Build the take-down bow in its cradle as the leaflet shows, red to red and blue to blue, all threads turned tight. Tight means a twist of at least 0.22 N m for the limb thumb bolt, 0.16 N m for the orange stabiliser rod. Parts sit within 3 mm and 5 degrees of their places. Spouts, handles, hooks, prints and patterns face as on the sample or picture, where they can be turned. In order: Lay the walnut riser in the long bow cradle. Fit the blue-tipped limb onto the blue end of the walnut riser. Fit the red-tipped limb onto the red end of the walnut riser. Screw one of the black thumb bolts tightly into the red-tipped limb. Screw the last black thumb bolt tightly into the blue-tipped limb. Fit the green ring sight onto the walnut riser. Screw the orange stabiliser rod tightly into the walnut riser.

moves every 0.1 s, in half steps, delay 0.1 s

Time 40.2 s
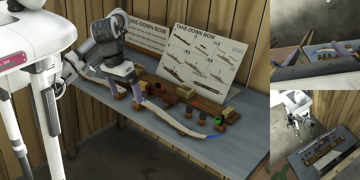C531 R499632459528596501432519570110e486599546

hold
B505502496
B516508488
B530514478
B537518473
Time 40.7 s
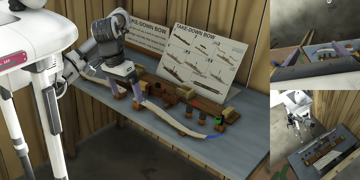C531 R499632460528596501433519572110e488599547

B534516475
B521510484
hold
hold
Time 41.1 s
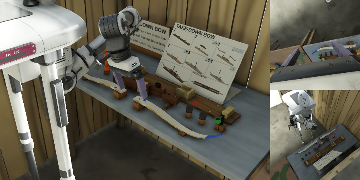C531 R503632467527596498437519576110e497599554

hold
hold
hold
hold
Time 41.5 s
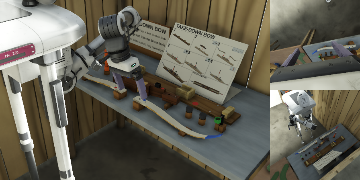C531 R503632466528596499437519576110e497599553

hold
hold
R500502503499500501500
R498504504498500504500
R497508505498500507500e492500512
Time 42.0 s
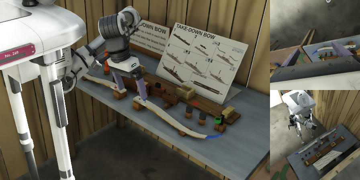C531 R503632467527596498437519575110e497599554

R497512508498500510500e487498519
R494514511495500512500e484502525
R492516512493500517500e485508529
R492516515492498518500e481508533
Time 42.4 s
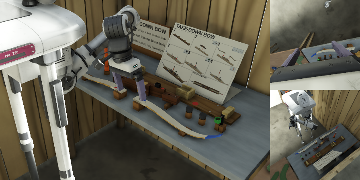C531 R502635468520598495436516575110e495600557

R489516515490498519500e476508537
R486518515487498522500e472510541
R485516516484496525500e468512545
R485514516480494526500e462514550
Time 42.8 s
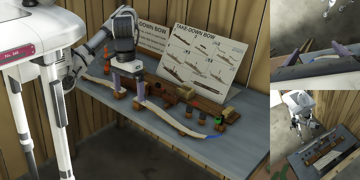C531 R499638471506599488433513573110e491601564

R484510515476494527500e456514553
R485506513473492527500e450514555
R487500512470490527500e444514555
R488496511466486528500e437516556
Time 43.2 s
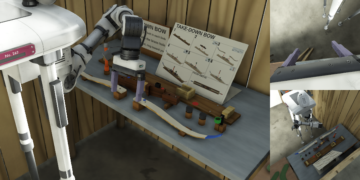C531 R496640474489595471427512567110e482604575

R494488511462482526500e431520555
R499478511459478523500e423520555
R508470512455476521500e416518550
R516462515452472518500e409520548
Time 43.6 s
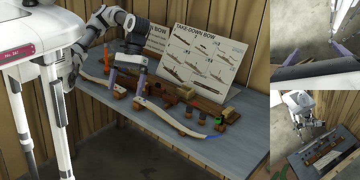C531 R495637476480581444417516553110e468608586

R527456521449466515500e402522544
R536448529447460512500e396524539
R547442541446454508500e389524531
R558440556446450505500e384526525
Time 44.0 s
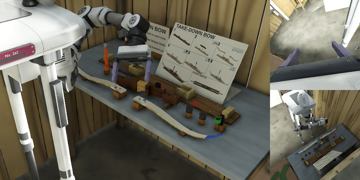C531 R501627481491553416405521523110e449612594

R566438575447446504500e380526518
R571440595449440503500e378524507
R569442618450434501500e373526498
R565450640453430499500e369528488
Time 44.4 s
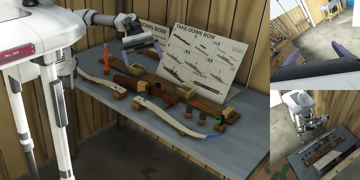C531 R514615498527520406405520477110e425616598

R558458659455426497500e374530478
R556464669451428498500e396540479
R554476676446430502500e420544482
R548502684446432508500e434556486
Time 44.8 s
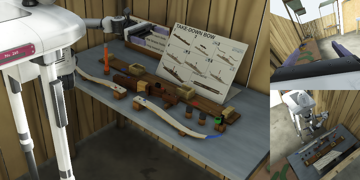C531 R526607530570491429429504430110e400623594

R534534692448432514500e442556482
R527558682461436519500e454544484
R533574652486444526500e479514492
R541582624508452533500e506490500
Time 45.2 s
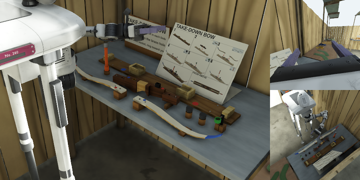C531 R532614567595483472469474409110e388632591

R537590606520460538500e515482505
R524598591523470544500e515478505
R508606573522480550500e514478504
R495606558521488551500e513478502
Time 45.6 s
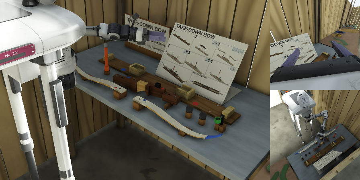C531 R538633588599512497499481402110e389629591

R485604543519498552500e515480502
R476598530517506552500e514474501
R467592514514514549500e513472499
R462582502510520545500e513474499
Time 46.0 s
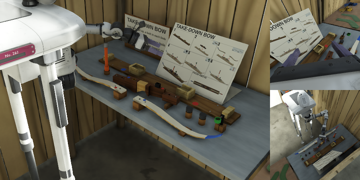C531 R534654596589547501504495400110e392625591

R459570490506526540500e513476499
R459558480503530537500e513478499
R456546475499532533500e513480499
R457536469497534527500e510482499
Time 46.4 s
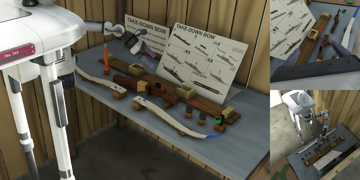C531 R525668594572569488486497401110e394621591

R458524468494534521500e510484499
R462516467493534517500e510484499
R465510467492534512500e510484499
R468502467491534508500e510486499
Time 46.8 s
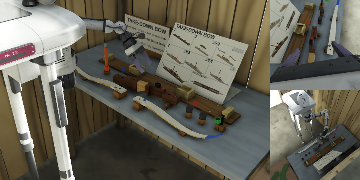C531 R517672587556577469464489407110e396618591

R474506491497528505500e508490501
R481522533507518502500e508494501
R485536561517510501500e507496502
R486538569518508500500e504498502
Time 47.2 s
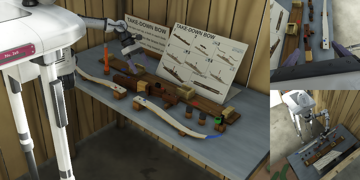C531 R512675588548578461449488415110e397615591

R485532561517506501500e504498502
R486528550514506501500e503498500
R488520538511504501500e503498500
R491514526508504501500
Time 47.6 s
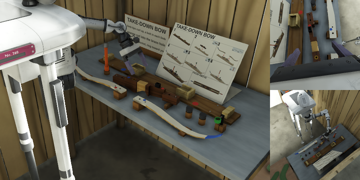C531 R509681600546582467445497417110e398615591

R495508515506502500500
R498504507
hold
hold
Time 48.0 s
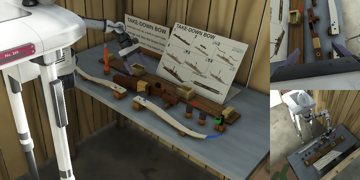C531 R508683603545584469444500417110e398616591

hold
R500514497501500501500e501514504
R500530494500500503500e498532510
R500538494e502534511
R502534496e504520507
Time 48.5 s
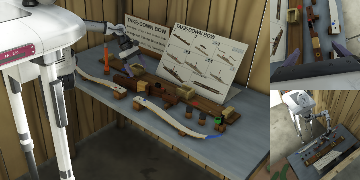C531 R508686602545584469444499417110e398619592

R500522497501500501500e503508503
hold
hold
hold
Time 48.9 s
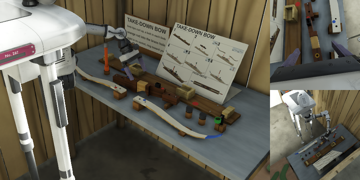C531 R508690601544585470444499417110e399621593

R507518496500500500460
R513536491497500500460
R522556486497502500460
R525560483e523526514
R525558483500500500460e528518513
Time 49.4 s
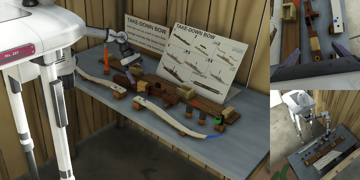C531 R510696600544584468444498417103e401625595

R522546483500500500469
R518536487
R513528491
R507516496
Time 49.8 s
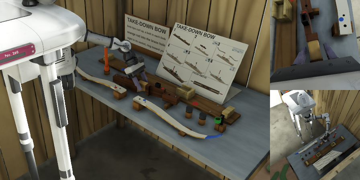C531 R515706597544584468443498418058e406629598

hold
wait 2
R500498500500500500460
R500500500500500500460
R500500500500500500460
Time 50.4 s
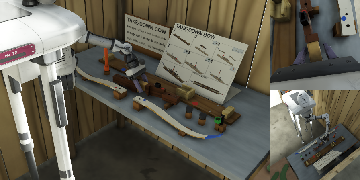C531 R516708596544584468443498418058e407631598

hold
R500500500500500500460
R499500499500500500468
hold
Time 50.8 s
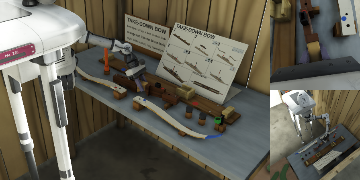C531 R516708596544584468443498418032e407631598

hold
R500490500
R500470500e499478496
R507448507
R515432516501502501500
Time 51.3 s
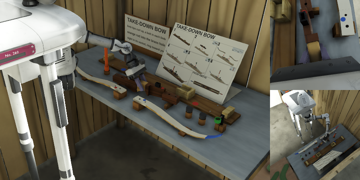C531 R516707596544584468443498418032e407629598

R526438536503506503500
R541458552503510503500e553498512
R551480564501510501500e567512515
R555492569503510500500e578520516
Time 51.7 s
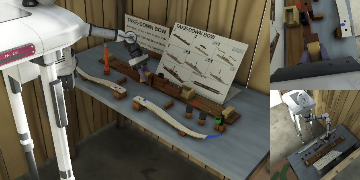C531 R521695603541585467440498420032e412626598

R554494570504510502500e577524512
R552494568504510502500e582520508
R547494560504508502500e579518505
R538496549504506502500e564512500
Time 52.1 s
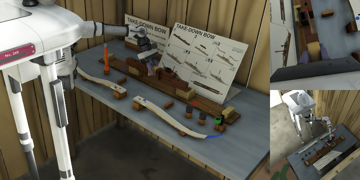C531 R532694617537586465434498425032e429631601

R524496533e541508498
Re518502500
R501496504500500500500
hold
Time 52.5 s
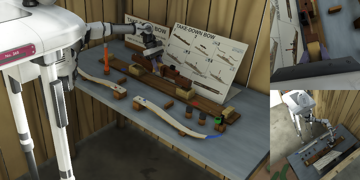C531 R537694624535587466432499427032e438633601

hold
R500506500
R499514499
R499522499
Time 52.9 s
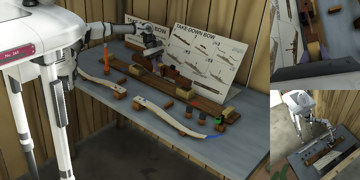C531 R537694624535587466432499427032e438633601

R500522500
R501518499
R503514497
R505508493
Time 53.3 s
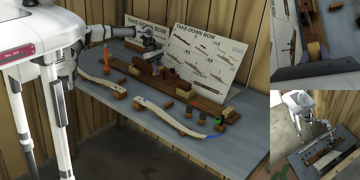C531 R537699624535587465432499427032e438636601

R506506492500500497500e504500502
R506504495e504502502
R504506496499500499500e503504500
R503508497499500499500e504508502
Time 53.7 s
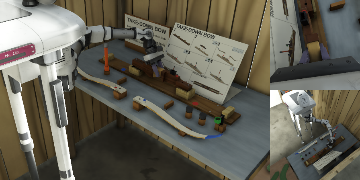C531 R538701623536587465432499427032e439637602

R502510496497500497500e499508501
R500508497497500497500
R500506497497500497500
R500506500
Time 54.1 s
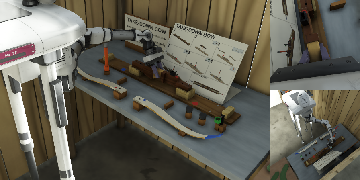C531 R538703623538585464432499427032e438639602

R500506500499500499500
R500504500499500499500
hold
hold
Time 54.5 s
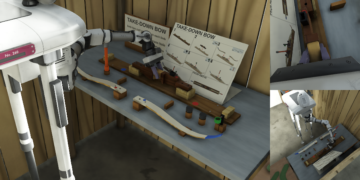C531 R538704623539584462431499427032e438640602

R499504499500500500526
hold
hold
hold
hold
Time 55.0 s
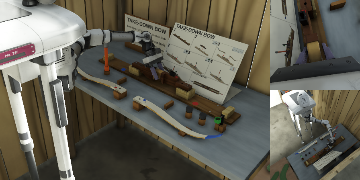C531 R538705623539584462431499427055e437641602

hold
R500496503
R498480504
R493458507
R487430512e490462498
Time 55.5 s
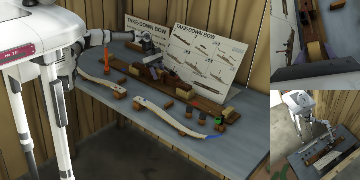C531 R538704623539584462432499427058e437640602

R484414509e486450496
R479424476e468450497
R477452435e448458495
R476486404e437470495
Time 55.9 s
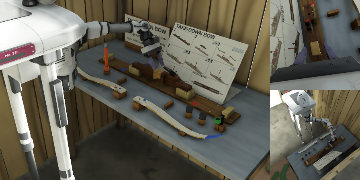C531 R535689623539584463432500427058e434632601

R478506391e441478494
R477518387497500500500e448482493
R477520387e455482492
R479518385e464482492
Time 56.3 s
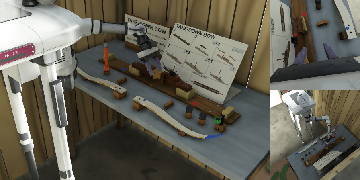C531 R530688602539584463432499427058e422626600

R480518384499500499500e471478491
R479518385e481474490
R477520387e485478492
R478518391497502500500e496474493
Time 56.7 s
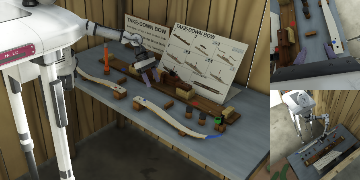C531 R526692579540583462432500427058e416621598

R482516401e502472493
R486512421
R491510444499500499500e501496499
R495504470e499506501
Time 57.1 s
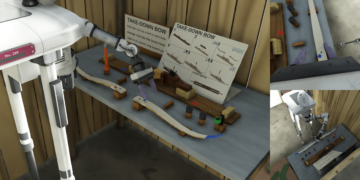C531 R523695559540583461432499427058e416616596

hold
hold
hold
R512514489
R526530475
